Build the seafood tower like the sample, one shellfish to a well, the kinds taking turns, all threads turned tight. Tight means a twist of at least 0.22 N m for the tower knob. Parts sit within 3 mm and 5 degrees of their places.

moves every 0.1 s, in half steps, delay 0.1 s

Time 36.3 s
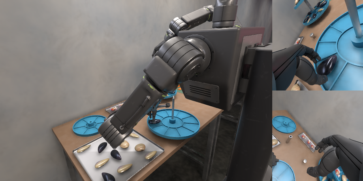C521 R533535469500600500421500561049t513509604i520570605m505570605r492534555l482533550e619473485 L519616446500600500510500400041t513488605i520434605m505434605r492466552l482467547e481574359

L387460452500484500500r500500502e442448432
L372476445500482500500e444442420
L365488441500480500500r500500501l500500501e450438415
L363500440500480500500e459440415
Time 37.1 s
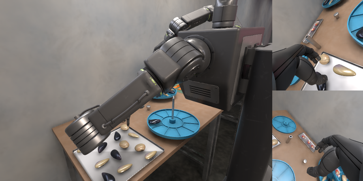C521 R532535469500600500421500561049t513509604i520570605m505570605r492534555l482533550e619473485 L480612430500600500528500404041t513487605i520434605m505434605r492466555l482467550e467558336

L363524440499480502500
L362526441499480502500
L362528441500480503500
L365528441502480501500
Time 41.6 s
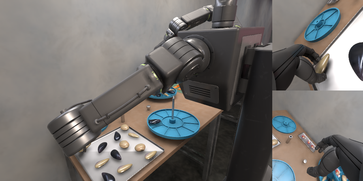C521 R532535469500600500421500561049t513509604i520570605m505570605r492534555l482533550e619473485 L428629404500600500551500414031t513483604i520440605m505439605r492466552l482467547e465548324

L623442495500514500500
L639456495500514500500
L649466495500514500500
R503500500 L652476495501516498500
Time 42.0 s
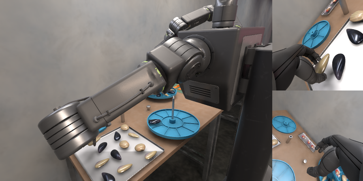C521 R532535469500600500421500561049t513509604i520570605m505570605r492534555l482533550e619473485 L445620403499600500546500411031t513483604i520440605m505439605r492466552l482467547e466543316

L654482494501516498500
L654490494500516497500
L654492494498516499500e515528497
L654496494500516500500e519538502
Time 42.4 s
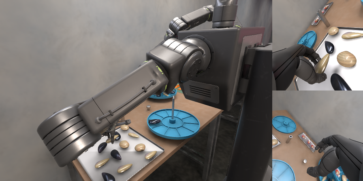C521 R532535469500600500421500561049t513509604i520570605m505570605r492534555l482533550e619473485 L468617402499600500538500408031t513483604i520440605m505439605r492466552l482467547e469543312

L654498494500516500500e522548508
L653500496501514498500
L652500500501514498500
L653500506501514498500
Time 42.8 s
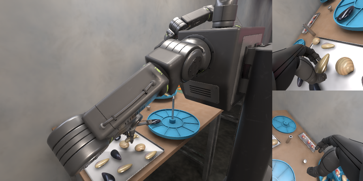C521 R532535469500600500421500561049t513509604i520570605m505570605r492534555l482533550e619473485 L491617402499600500531500405031t513483604i520440605m505439605r492466552l482467547e472550313

L652500510500514500500
L652500516498516499500
L650500522498516499500
L650500532500516497500e580598563
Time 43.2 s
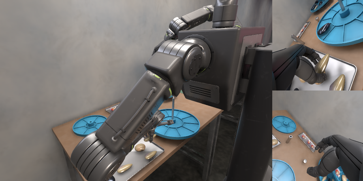C521 R532535469500600500421500561049t513509604i520570605m505570605r492534555l482533550e619473485 L515617403499600500524500403031t513483604i520440605m505439605r492466552l482467547e481564317

L648500541501516498500e587594574
L642500551501516498500e596588581
L637500563500516500500e619584576
L627500575500514500500e630574578
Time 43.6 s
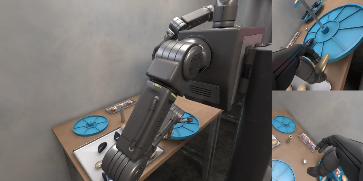C521 R532535469500600500421500561049t513509604i520570605m505570605r492534555l482533550e619473485 L537618409500600500515500401031t513483604i520440605m505439605r492466552l482467547e494579327

L620500587500514500500
L605500602501514498500
L594500613501516498500t501495500m500503499r500500499
L585502621501516498500
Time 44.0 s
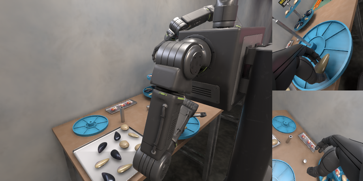C521 R533535469500600500421500561049t513509604i520570605m505570605r492534555l482533550e619473485 L556618422500600500508500400031t513483604i520440605m505439605r492466552l482467547e513589340

L579502624501514498500
L573506614501514498500e556494618
L564508602501512498500e535486612
L549512579501510498500e510480596
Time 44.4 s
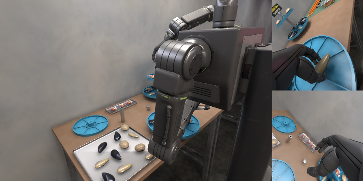C521 R533535470500600500421500561049t513509604i520570605m505570605r492534555l482533550e619473485 L569619441500600499500499400031t513483605i520440605m505440605r492466552l482467547e524591359

L534514556e495480579
L517512532e488486550
hold
hold
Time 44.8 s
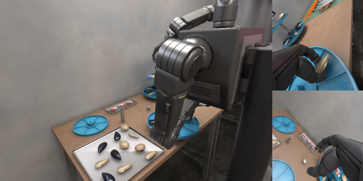C521 R533535470500600500421500561049t513509604i520570605m505570605r492534555l482533550e619473485 L576621452500600499495499400031t513483605i520440605m505440605r492466552l482467547e525588373

hold
hold
hold
L498500499502500501500
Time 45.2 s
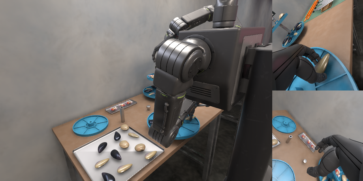C521 R533535469500600500421500561049t513509604i520570605m505570605r492534555l482533550e619473485 L576621453500600500495500400031t513483605i520440605m505440605r492466552l482467547e525588374

hold
L500500497499506502500e488494511
L501504498494516501500e472488528
L500508500489526501500e456478544
L499510502487532500500e447472555
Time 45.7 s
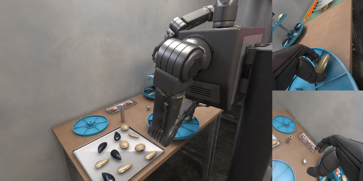C521 R533535469500600500421500561049t513509604i520570605m505570605r492534555l482533550e619473485 L576621453500600499493499400031t513483605i520440605m505440605r492466552l482467547e523588375

L499508502489530501500e455472549
L498506499492520501500e471480533
Lt500497499i500501500m500501499
Lt500501500i500501500m500501500
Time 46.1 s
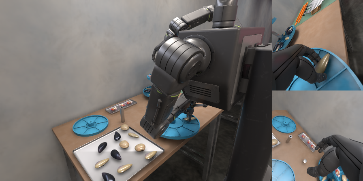C521 R533535470500600500421500561049t513509604i520570605m505570605r492534555l482533550e619473485 L576623453498600493478493403031t513483605i520440605m505440605r492466552l482467547e516584382

Li500499500m500499500
Lt500502500i500498500m500498500
Li500497500m500497500
Lm500498500
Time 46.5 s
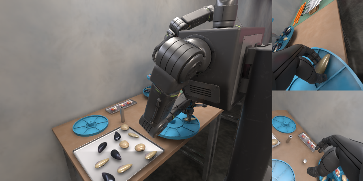C521 R533535469500600500421500561049t513509604i520570605m505570605r492534555l482533550e619473485 L576623453498600492476492403034t513485605i520439605m505439605r492466552l482467547e516583383

Li500499500r500500502l500500501
L500494497e492494509
L499482494e482488516
L495462491500498500500r500500501l500500501e474484520
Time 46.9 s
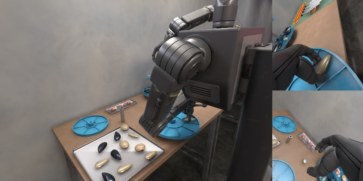C521 R533535470500600500421500561049t513509604i520570605m505570605r492534555l482533550e619473485 L576623453498600492476492403036t513486605i520437605m505437605r492466553l482467548e515583383

L485450475501494498500t500499500r500500502l500500501e468490505
L471444450503490500500l500500501e443484497
L455452425503486500500t500502500i500498500m500497500l500500501e393446526
L439468398503484500500e358406547
